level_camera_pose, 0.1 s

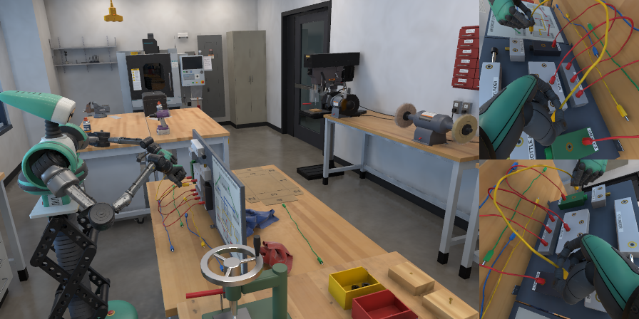R -301 634 1558, 53 85 3, -6 0 100, 0, tips 18 40 106, 21 51 108, 6 45 63, -10 43 56, -22 42 51. L -390 649 1843, 57 76 33, -49 -1 87, 0, tips 18 -38 106, 19 -52 108, 7 -45 62, -11 -43 56, -22 -42 51. Base. Camera 854, -1 31 95, 100 4 0
R425659640553585503494500600000t500500500i500500500m500500500r500500500l500500500 L403662711557576533451499587000t500500500i500500500m500500500r500500500l500500500 B500500500

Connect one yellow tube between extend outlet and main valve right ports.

R425657651552585510481500598000t501508495i500493496r500499500l500500501 L405661718559576529457499590000t501493496i502507495m500500501l501500500
